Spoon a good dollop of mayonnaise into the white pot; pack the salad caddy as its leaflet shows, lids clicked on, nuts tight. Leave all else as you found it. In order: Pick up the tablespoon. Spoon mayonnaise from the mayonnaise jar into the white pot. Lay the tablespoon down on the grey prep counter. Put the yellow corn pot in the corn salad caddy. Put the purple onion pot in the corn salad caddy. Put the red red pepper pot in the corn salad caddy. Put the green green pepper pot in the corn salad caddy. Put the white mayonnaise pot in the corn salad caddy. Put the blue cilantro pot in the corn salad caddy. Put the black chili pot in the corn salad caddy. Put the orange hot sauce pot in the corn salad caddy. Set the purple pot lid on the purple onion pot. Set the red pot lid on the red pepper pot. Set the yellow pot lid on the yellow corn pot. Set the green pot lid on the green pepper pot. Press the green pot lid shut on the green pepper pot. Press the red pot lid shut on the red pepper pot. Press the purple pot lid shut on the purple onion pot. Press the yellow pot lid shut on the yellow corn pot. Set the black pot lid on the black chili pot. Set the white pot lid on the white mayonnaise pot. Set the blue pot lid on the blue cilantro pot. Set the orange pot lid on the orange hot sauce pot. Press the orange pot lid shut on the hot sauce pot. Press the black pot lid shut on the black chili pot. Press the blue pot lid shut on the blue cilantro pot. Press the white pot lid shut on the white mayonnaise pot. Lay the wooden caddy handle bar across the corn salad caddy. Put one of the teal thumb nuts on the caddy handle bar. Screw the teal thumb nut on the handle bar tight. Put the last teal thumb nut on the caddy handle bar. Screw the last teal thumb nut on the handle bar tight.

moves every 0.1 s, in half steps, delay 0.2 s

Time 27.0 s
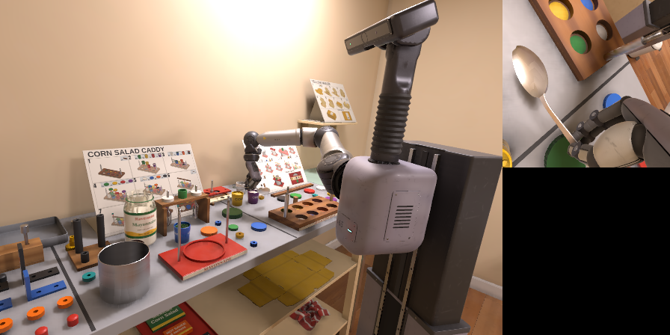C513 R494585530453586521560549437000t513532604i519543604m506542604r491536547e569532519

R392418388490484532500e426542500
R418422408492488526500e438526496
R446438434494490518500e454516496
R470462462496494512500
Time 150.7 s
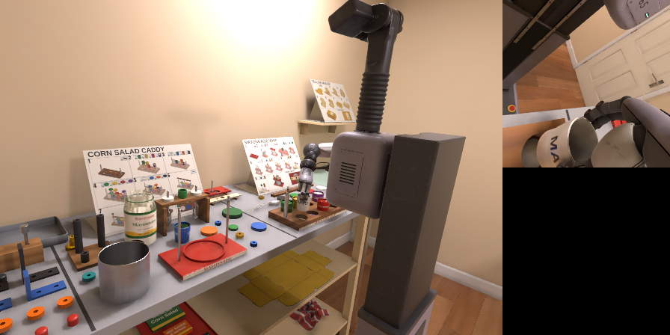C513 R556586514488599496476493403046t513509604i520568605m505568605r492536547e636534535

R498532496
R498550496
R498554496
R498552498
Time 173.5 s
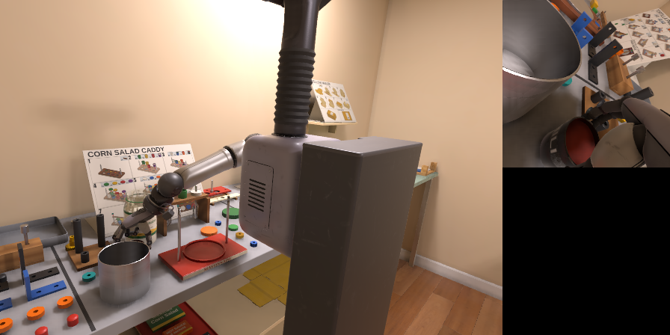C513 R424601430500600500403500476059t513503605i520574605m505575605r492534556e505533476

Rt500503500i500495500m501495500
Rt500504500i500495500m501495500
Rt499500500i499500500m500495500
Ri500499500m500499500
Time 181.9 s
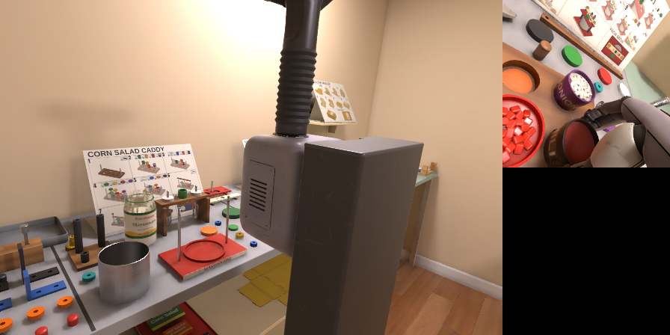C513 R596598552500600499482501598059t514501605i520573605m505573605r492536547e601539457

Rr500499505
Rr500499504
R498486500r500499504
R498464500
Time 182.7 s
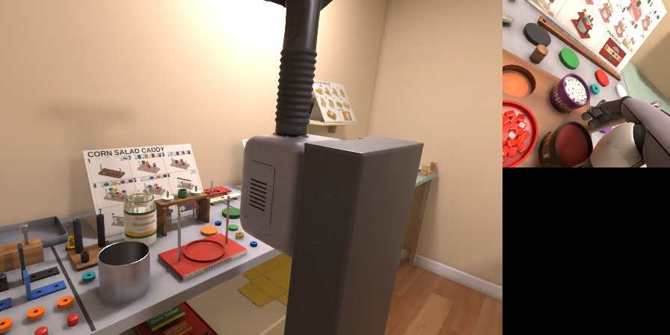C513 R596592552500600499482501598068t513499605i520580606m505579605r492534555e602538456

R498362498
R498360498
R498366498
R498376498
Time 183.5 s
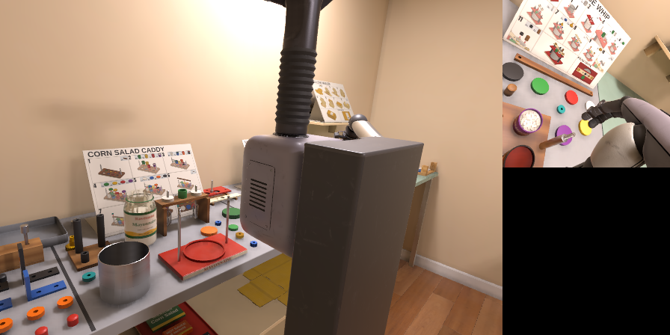C513 R596553552500600499482501598068t513499605i520580605m505579605r492534556e599533460

hold
hold
hold
R492498502
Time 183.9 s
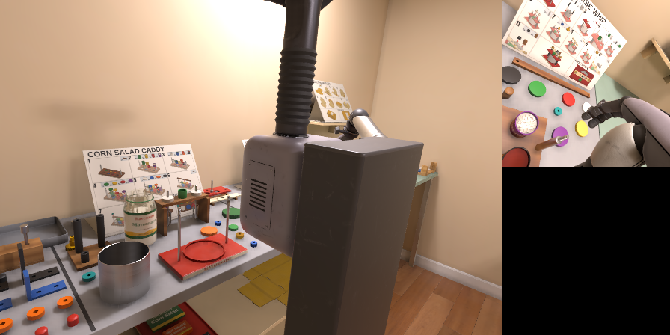C513 R596551552500600499482501598068t513499605i520580605m505579605r492534556e599532460

R476494508502494500500
R452490516502488500500
R422484526502480500500
R390478534504474502500
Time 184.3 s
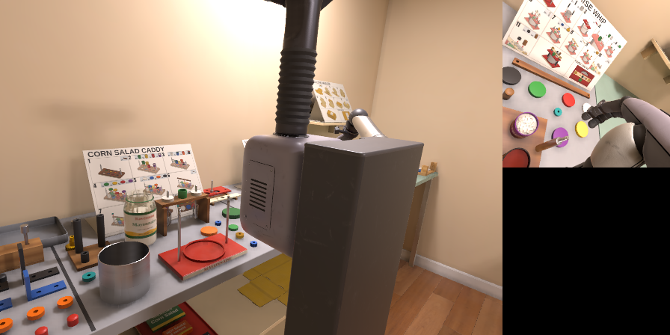C513 R594550553500600500481500598068t513499605i520580605m505579605r492534556e598532461

R358472538504468502500
R326468538506460502500
R298466534506454502500
R272466524506448502500
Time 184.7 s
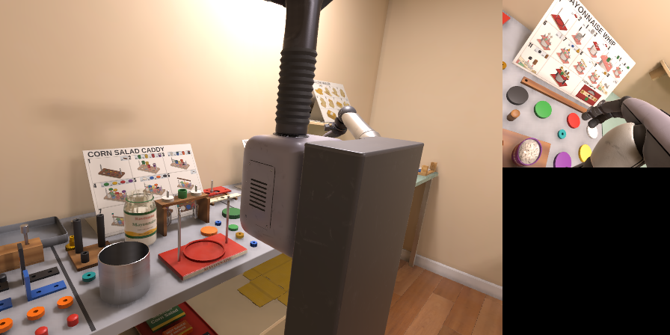C513 R577547558499600501467498594068t513499605i520580605m505579605r492534556e592528468

R250468510504444502500
R232470492504442502500e390450558
R216474472502440500500
R210478448502438500500
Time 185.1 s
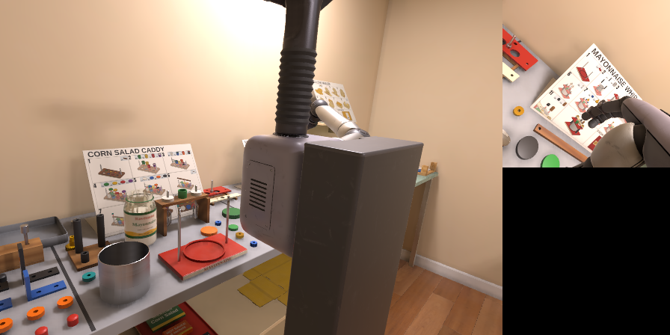C513 R541542563498600504441496581068t513499605i520580605m505579605r492534556e577521478

R206486424502438500500e356452532
R210498398500438500500e352456520
R216506376500440500500e348460506
R230512356500442500500e346466494
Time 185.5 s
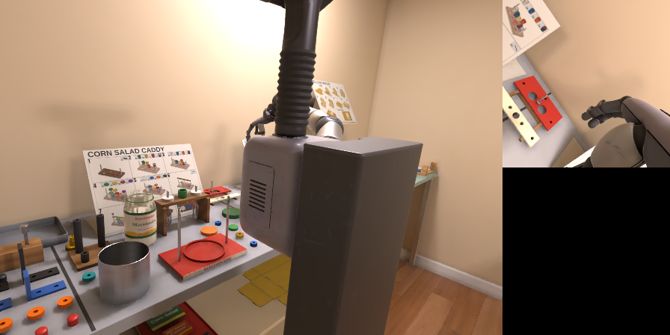C513 R488539553497600503415496552068t513499605i520580605m505579605r492534556e554513484

R246520338500444500500e346472482
R266528324498446498500e350478466
R288534314498450498500e356484458
R310538310498454498500e366490448
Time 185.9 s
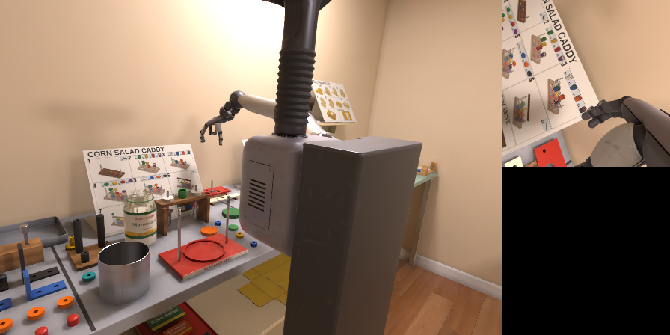C513 R446542530497600502403497523068t513499605i520580605m505579605r492534556e530508482

R334540312498458498500e378494440
R358540318500462498500e390498438
R380540326500466498500e404500436
R402538340500468498500e418504438
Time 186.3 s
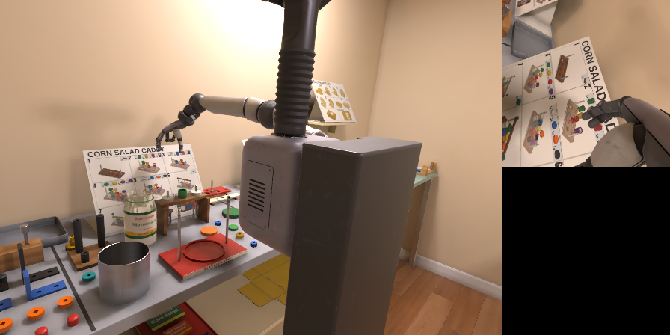C513 R420548504499600500400499501068t513499605i520580605m505579605r492534556e509507473

R420536356500474500500e430502442
R438532376500478500500e444506450
R454526398500482500500e456502456
R468518422500486500500
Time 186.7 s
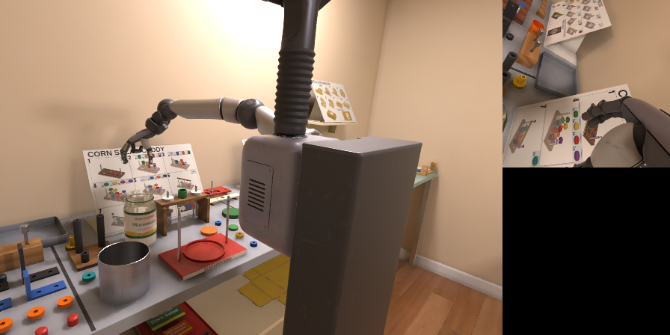C513 R403554479500600500401500484068t513499605i520580605m505579605r492534556e496507464

R480512448
R490506470500496500500
hold
hold
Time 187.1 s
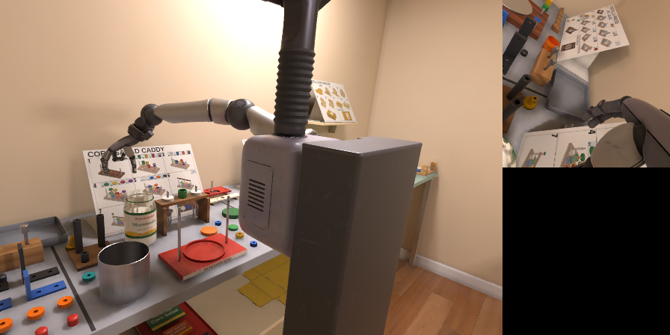C513 R398558467500600500403500477068t513499605i520580605m505579605r492534556e492507459

R500498498
hold
hold
B500501500
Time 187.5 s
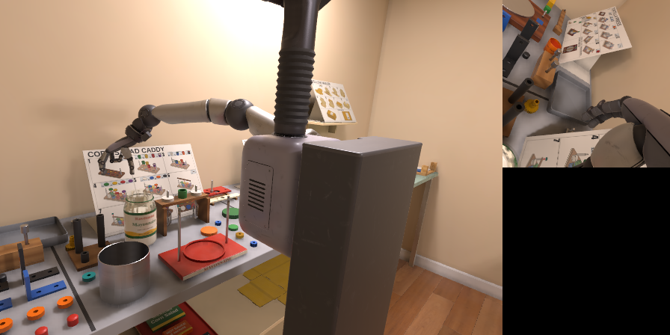C513 R397558466500600500403500477068t513499605i520580605m505579605r492534556e492508459

B500507500
B500517500
B500528500
B500538501
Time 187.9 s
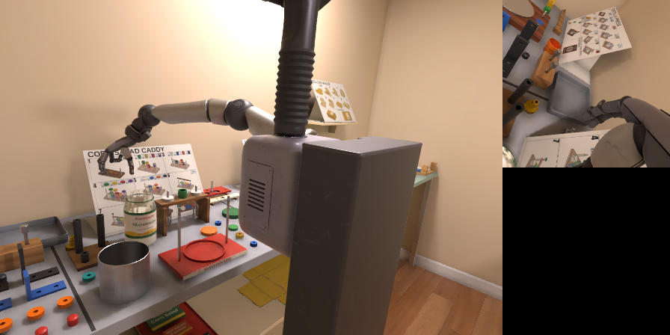C513 R397558466500600500403500477068t513499605i520580605m505579605r492534556e490508457

B500547501
B500554501
B500560501
B500565501
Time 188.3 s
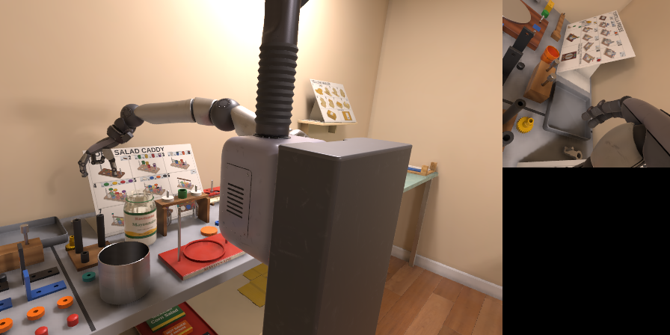C513 R384558453500600500403500476068t513499605i520580605m505579605r492534556e476508444

B499568501
B499570501
B500570501
B500569501
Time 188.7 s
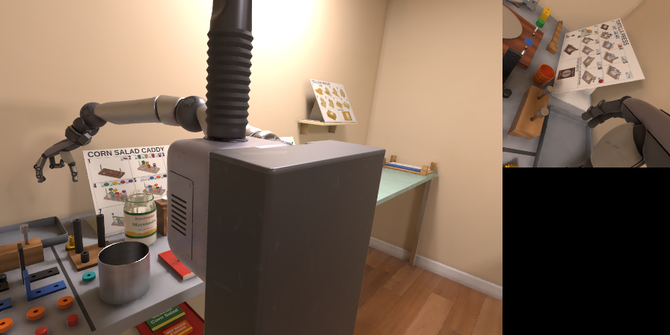C513 R364558433500600500403500476068t513499605i520580605m505579605r492534556e455508424

B500565501
B500561501
B500555500
B500548500
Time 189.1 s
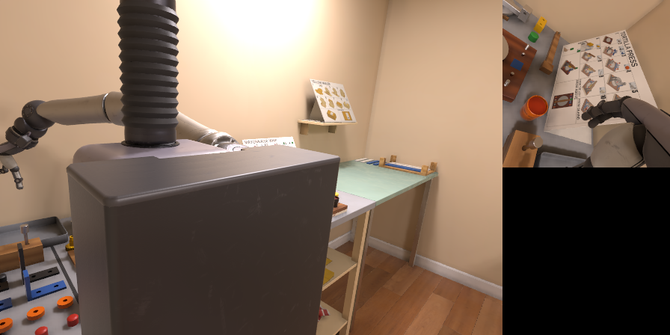C513 R342558412500600500403500476068t513499605i520580605m505579605r492534556e435508404

B500539501
B500530501
B500520500
B500510500
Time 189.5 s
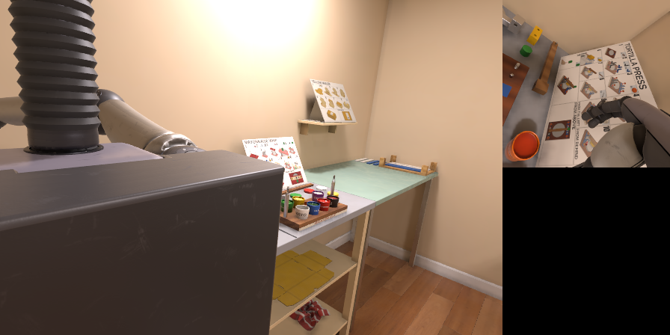C513 R328558399500600500403500476068t513499605i520580605m505579605r492534556e422508392

hold
hold
hold
hold
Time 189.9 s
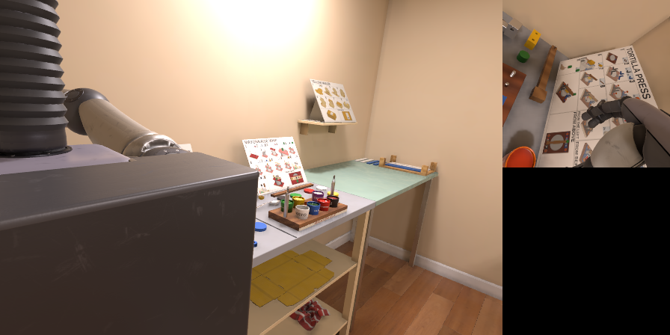C513 R326558396500600500403500476068t513499605i520580605m505579605r492534556e421508390

hold
R500520498
R500544498
R500578500
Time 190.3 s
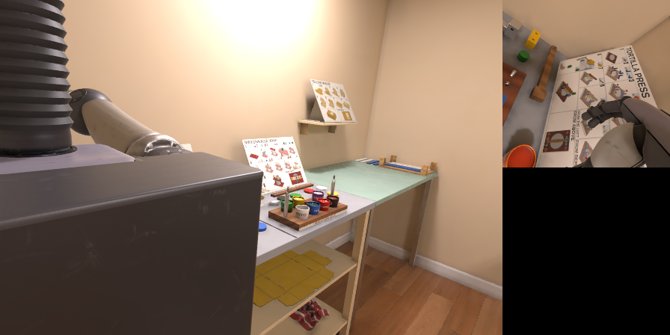C513 R326558396500600500403500476068t513499605i520580605m505579605r492534556e421508390

R498600500
R496614498
R496616498
R498600498
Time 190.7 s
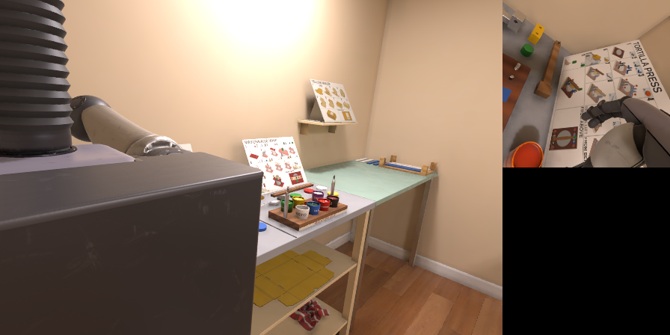C513 R326570397500600500403500476068t513499605i520580605m505579605r492534556e419514392

R500576498
R500546498
hold
hold
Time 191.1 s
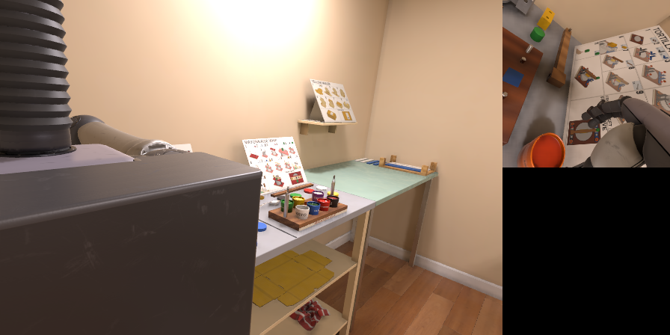C513 R325587397500600500403500476068t513499605i520580605m505579605r492534556e417522391

R500500498500502500500
hold
hold
R502498498
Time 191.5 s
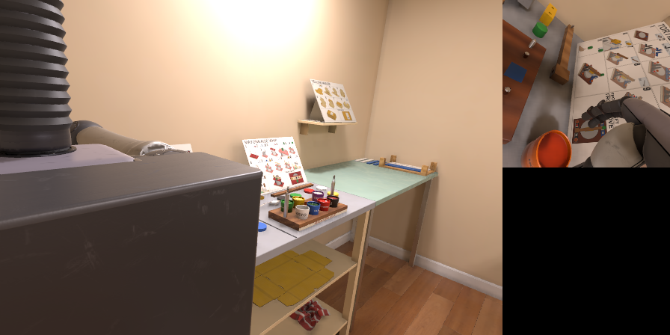C513 R325588397500600500403500476068t513499605i520580605m505579605r492534556e417523391

hold
hold
hold
R502516498
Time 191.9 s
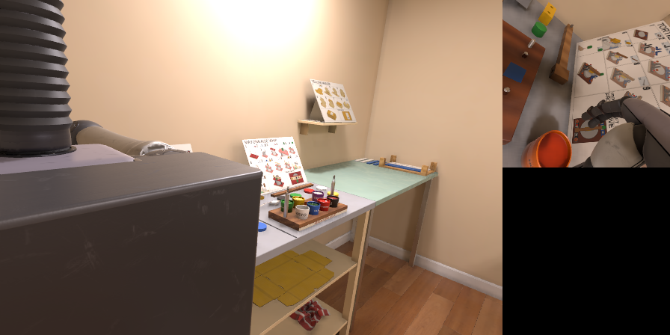C513 R325588397500600500403500477068t513499605i520580605m505579605r492534556e417523391

R502536498
R502552498502498500500
R502558500
R502556500
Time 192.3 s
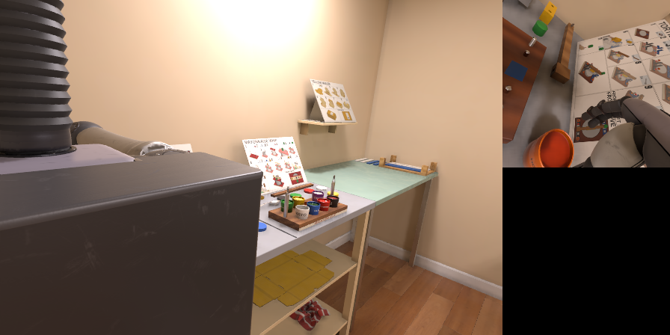C513 R325591397500600500403500477068t513499605i520580605m505579605r492534556e417526391

R502548498
R502532498
hold
hold
